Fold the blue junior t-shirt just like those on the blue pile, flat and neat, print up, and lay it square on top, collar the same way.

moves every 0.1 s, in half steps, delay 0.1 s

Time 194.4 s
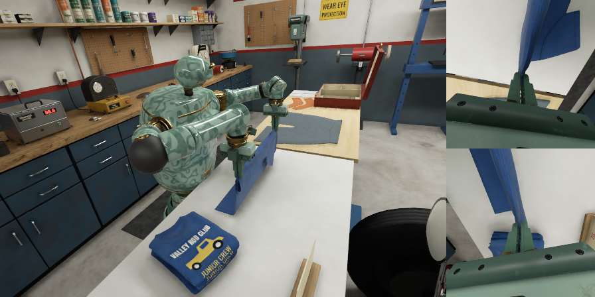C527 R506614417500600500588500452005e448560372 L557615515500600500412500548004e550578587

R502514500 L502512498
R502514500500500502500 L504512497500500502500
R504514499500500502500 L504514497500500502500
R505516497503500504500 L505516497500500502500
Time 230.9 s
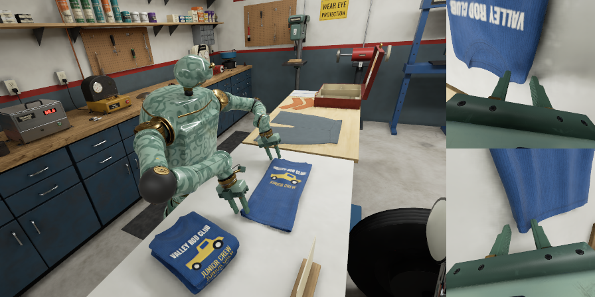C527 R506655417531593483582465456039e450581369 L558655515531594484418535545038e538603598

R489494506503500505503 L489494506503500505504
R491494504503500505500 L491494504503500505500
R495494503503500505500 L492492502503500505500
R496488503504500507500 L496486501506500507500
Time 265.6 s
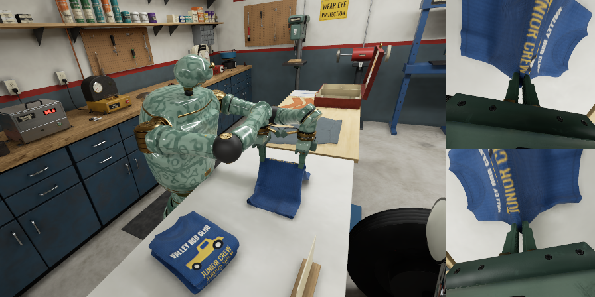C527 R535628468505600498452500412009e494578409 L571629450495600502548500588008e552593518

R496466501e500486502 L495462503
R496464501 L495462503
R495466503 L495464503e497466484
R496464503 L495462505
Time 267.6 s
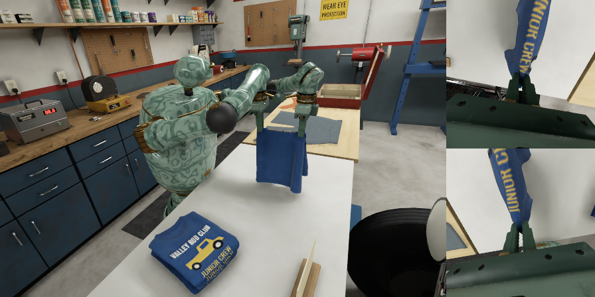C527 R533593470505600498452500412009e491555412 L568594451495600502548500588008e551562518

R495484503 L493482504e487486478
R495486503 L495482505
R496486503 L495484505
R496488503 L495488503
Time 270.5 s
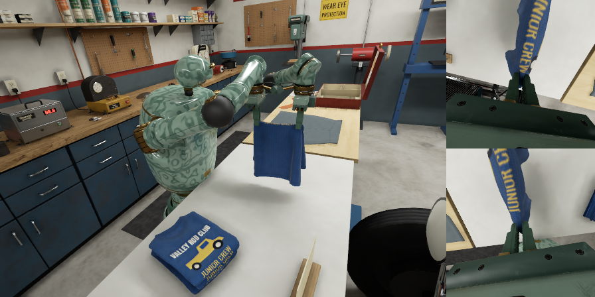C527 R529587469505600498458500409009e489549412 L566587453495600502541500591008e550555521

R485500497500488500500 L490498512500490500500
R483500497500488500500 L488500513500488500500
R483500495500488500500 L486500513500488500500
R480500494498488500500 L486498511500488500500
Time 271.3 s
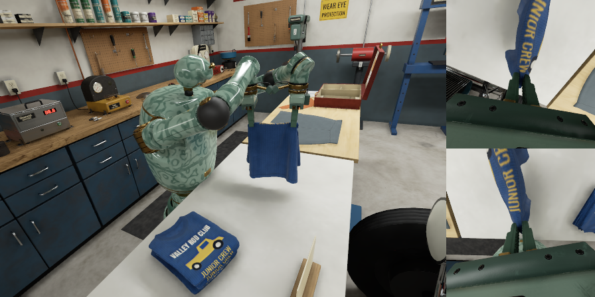C527 R523586466505600498477500403009e486549407 L562587458495600502523499597008e551552527

R478500492500484500500 L483498516500484500500
R478500492500482502500 L481498516498482500500
R478498492500480502500 L481498518500482500500
R478498490500482500500 L479498519500482502500
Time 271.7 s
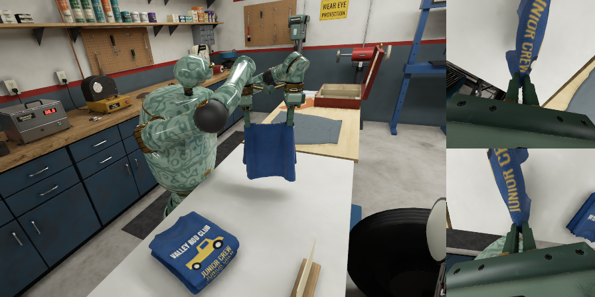C527 R519586464505600499490500400009e485550404 L559586461495600500510500600008e552550532

R478500490500482500500 L477498517500480502500
R480500490500480500500 L477498519500480500500
R480498490500480500500 L477498519500480500500
R478498490500480500500 L475498519500480500500
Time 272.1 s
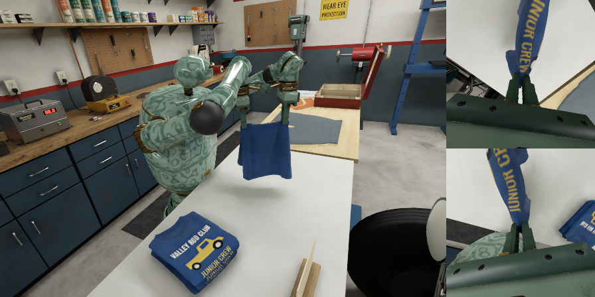C527 R515585461505600500505500400009e482549400 L555586464495600500495500600008e552548536

R480498490500478500500 L473498518500480500500
R480498492500478500500 L473498518500478502500
R480498492500480500500 L473498520500478502500
R480500492500480500500 L473498520500480500500
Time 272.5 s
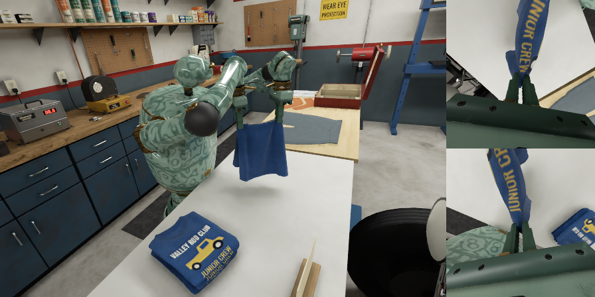C527 R511584459505600501521500402009e479549396 L550585468495600499479500598008e552545541

R482498490500478502500 L473498518500480500500
R482498490500478502500 L471498518500478500500
R482500491500480500500 L471498518500478500500
R482500491500478500500 L471498518500478500500
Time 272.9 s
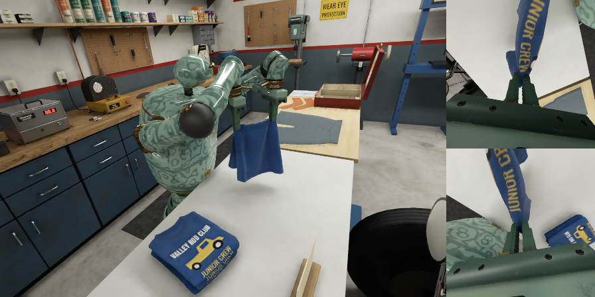C527 R507584456505600502536500407009e476549393 L544585472495600498463500593008e550542546

R484498491500478500500 L471498516500480502500
R484498493500480500500 L471498516500480502500
R484498493500480500500 L469498517500480500500
R484498493500480500500 L469498517500480500500
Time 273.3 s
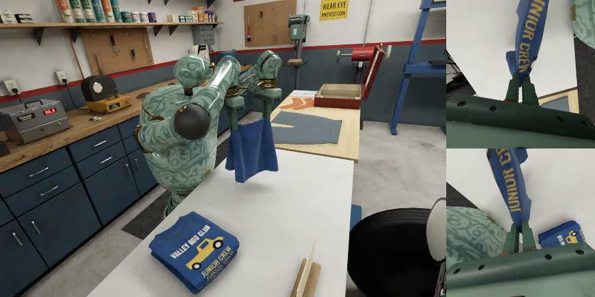C527 R504584454504600503551500414009e473548391 L539584475495600497449500586008e549539550

R486498493500480500500 L470498514500480500500
R487500495500480500500 L470498514500480500500
R489500496500482500500 L470498514500482502500
R489498496500482500500 L472498514500482502500
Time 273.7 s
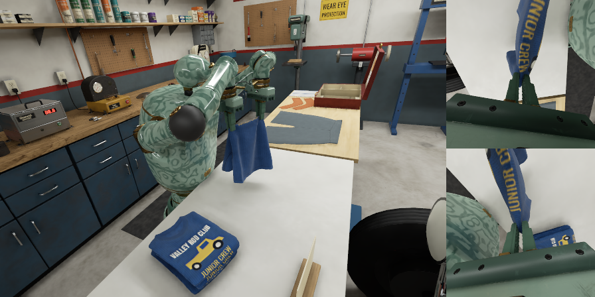C527 R502583452504600503563500423008e470548388 L533584478496600497437500577008e547536553

R489498496500482500500 L472500512500482500500
R489500496500484500500 L472498512500484500500
R489500496500484500500 L474498512500484500500
R491500498500486500500 L475498509500486500500
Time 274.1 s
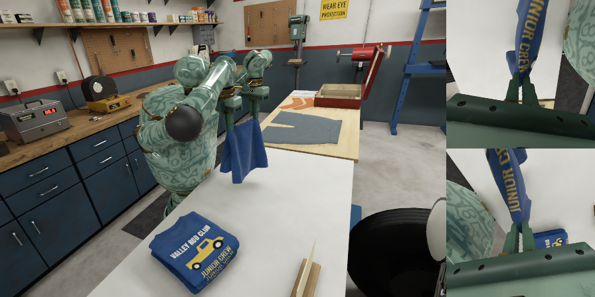C527 R500583450504600504573500431008e468548387 L527583481497600496427500569008e544533555

R492500500500486500500 L475500509500486500500
R492500500500486500500 L475500509500486500500
R492498500500488500500 L477498509500488502500
R492498500500488500500 L479498508500490502500
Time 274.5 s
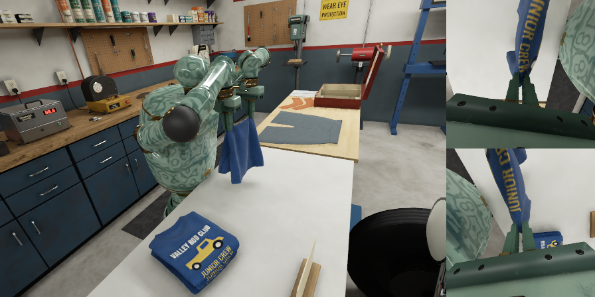C527 R499582450503600504580500440008e467548386 L523583483497600496420500560007e542530556

R492500500500488500500 L481500506500490500500e510512490
R494500499500490500500 L483500506500490500500e520524486
R494500499500492500500 L483500506500490500500e527532482
R494500501500492500500 L485500505500492500500e530538479
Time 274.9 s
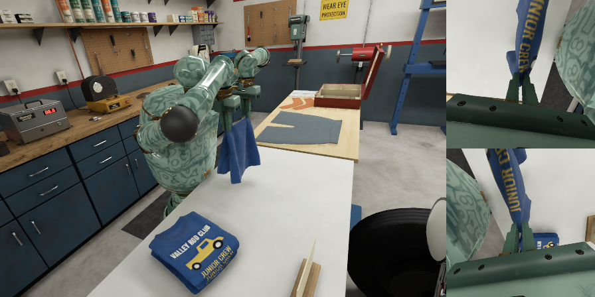C527 R498582449503600504584500446008e466547385 L519583484497600496416500554007e542530556

R494500501500492500500 L487500505500494500500e527534482
R496502501500494500500 L490500502498494500500e518524488
R496502503500496500500 L492498502498494500500e511516492
R495500503 L493498504e507510494
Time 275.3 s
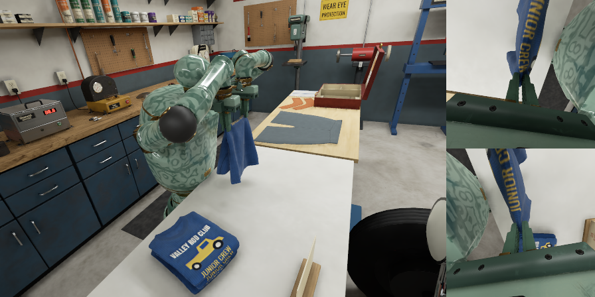C527 R498582448502600504587500451008e465547385 L517583484498600495413500549007e545534555

R496500503500498500500 L495500503500498500500e507510494
R496500503 L494500501500498500500
hold
L496500501
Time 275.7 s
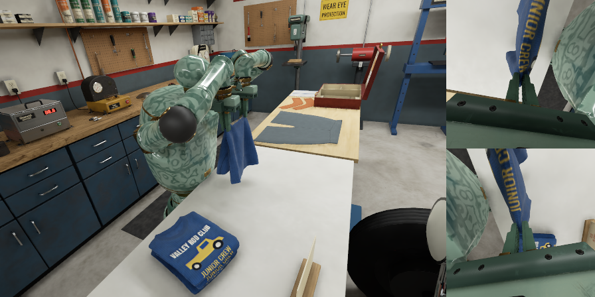C527 R497582448502600504587500452008e465547385 L517583484498600495412500548007e545533555

hold
hold
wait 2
L494502501
hold
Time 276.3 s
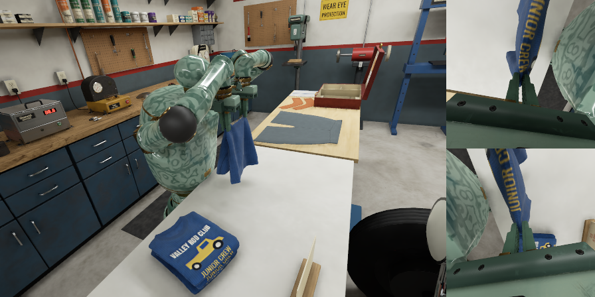C527 R497582448502600504587500452008e465547385 L516583485497600495412500548007e545533555

hold
L496500501
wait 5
B499497499
B496492496
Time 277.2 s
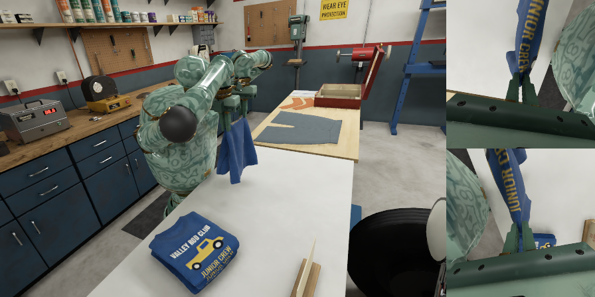C527 R497582448502600504587500452008e465547385 L516583485497600495412500548007e545533555

B493485493
B490478490
B487471488
B484466485
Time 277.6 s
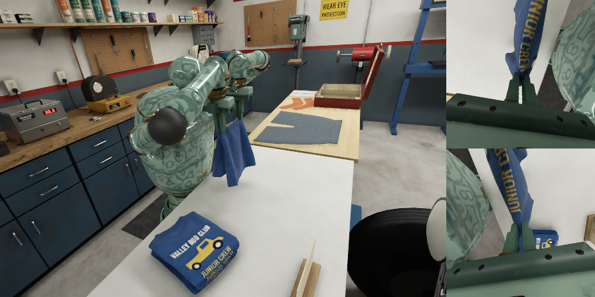C527 R490582444502600504587500450008e458547380 L510583480498600495413500549007e540533548

B482462483
B481457481
B480455480
B478453479
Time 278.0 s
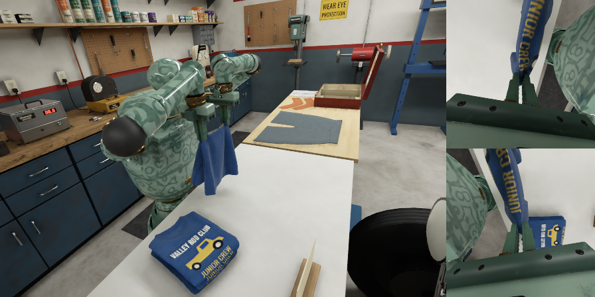C527 R474582429502600504584501446008e436548368 L495583464497600495416500554007e529535531

B476451478
B477451478
B478452479
B479455480
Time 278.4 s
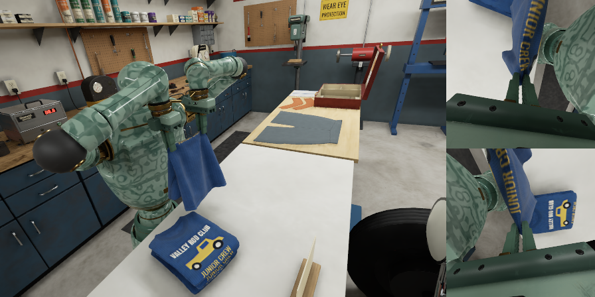C527 R449582413503600504580500440008e408548354 L472583447497600495419500559007e511535511

B480458481
B482462483
B484466485
L500500502 B487472487
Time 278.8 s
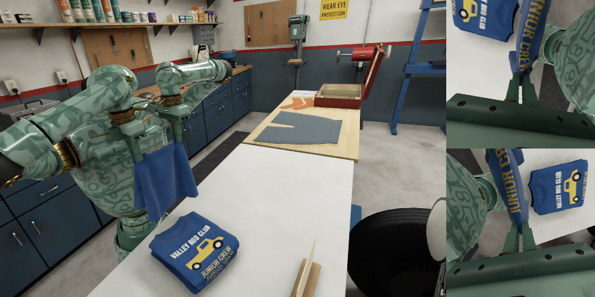C527 R426582401503600504577500436008e383548344 L451583432497600496423500564007e494535494

B490477490
B493484493
B496491496
hold
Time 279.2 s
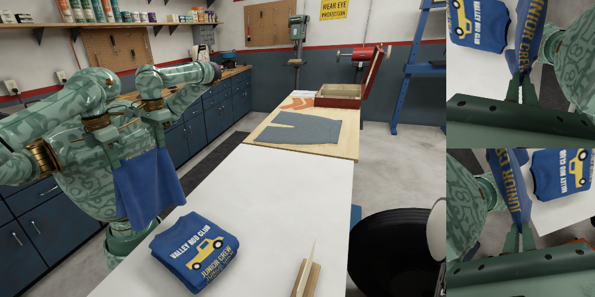C527 R414582394503600504574500433008e369548339 L440583425497600496425500566007e485535486

hold
hold
hold
hold
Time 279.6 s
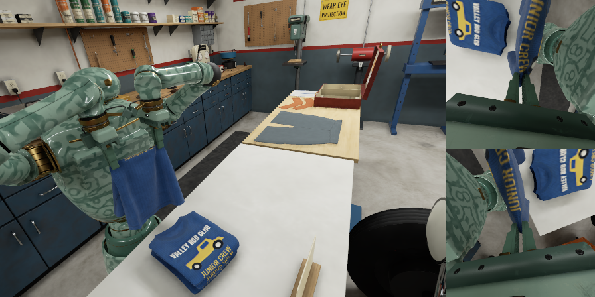C527 R413582394503600504574500433008e368548339 L440583425496600496425500566007e484535485

hold
hold
hold
hold
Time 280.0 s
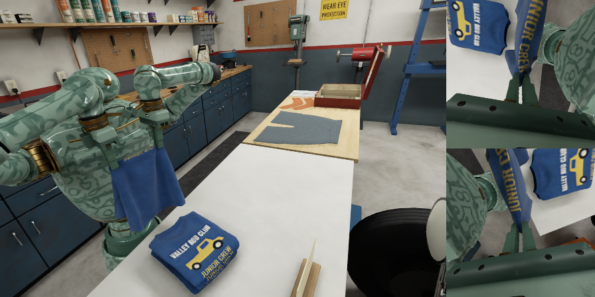C527 R413582394503600504574500433008e368548339 L439583425496600496425500566007e484535485

hold
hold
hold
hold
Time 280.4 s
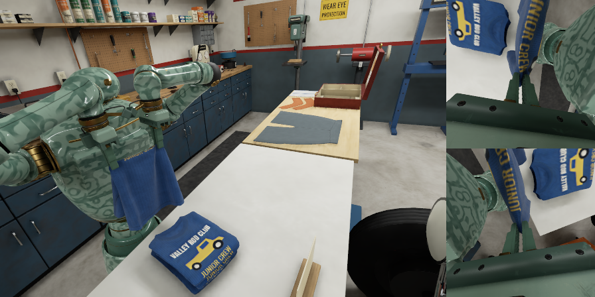C527 R413582394503600504574500433008e368548339 L439583425496600496425500566007e484535485

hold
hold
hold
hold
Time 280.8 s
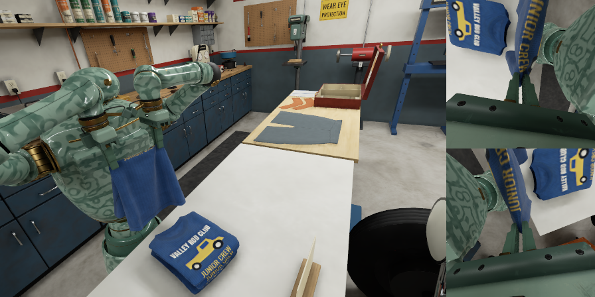C527 R413582394503600504574500433008e368548339 L439583425496600496425500566007e484535485

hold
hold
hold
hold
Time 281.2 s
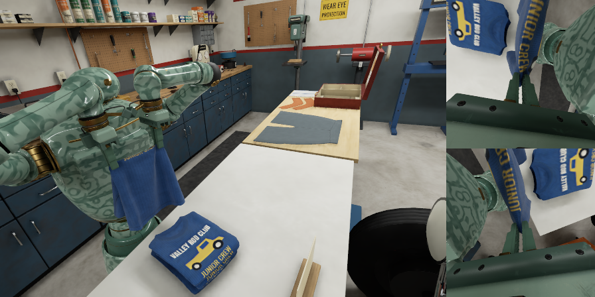C527 R413582394503600504574500433008e368548339 L439583425496600496425500566007e484535485

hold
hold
R498500500 L500500500
R500504502 L500504502
R500508502 L500508502
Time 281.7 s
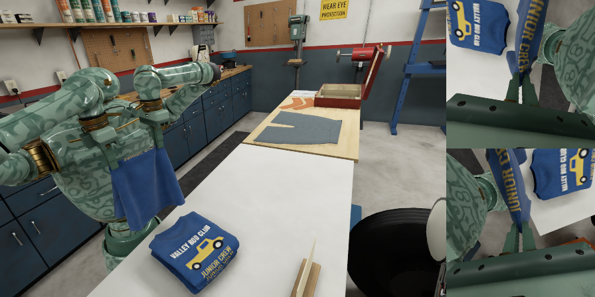C527 R413582394503600504574500433008e368548339 L439583425496600496425500566007e484535485

R500512502 L500512502
R500514502 L500514502
R500518502 L500518502
R503520504 L501520504
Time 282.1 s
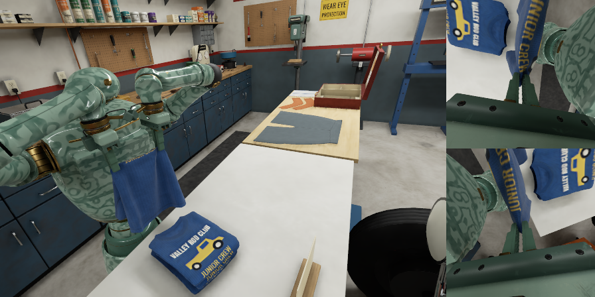C527 R413585394503600504574500433008e368550338 L440586425496600496425500566007e485537485

R503522504 L503522504
R501522504500498500500 L503522504
R501522504 L500522502
R501520504 L500520502
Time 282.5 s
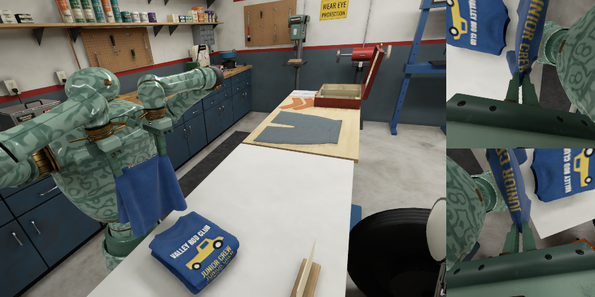C527 R414590395503600504575500433008e370553337 L440591426496600496425500566007e487539485

R500518502 L501518504
R502516502 L501516504
R500514502 L500512502
R500510502 L500508500
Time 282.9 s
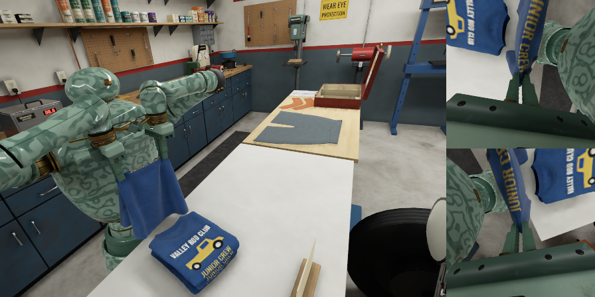C527 R414594395503600504575500434008e371555337 L441595426496600496425500566007e488542485

L500504500
hold
R498500500 L498500502
hold
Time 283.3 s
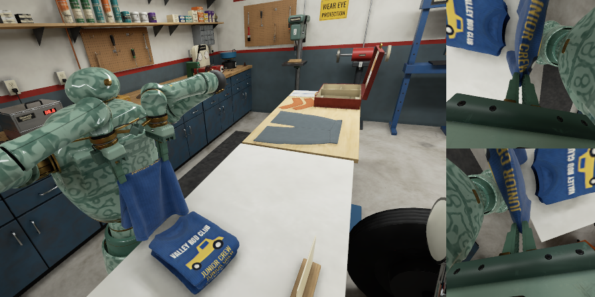C527 R415596395503600504575500434008e371556337 L441596426496600496425500566007e489543484

hold
L500498500
hold
L500498500
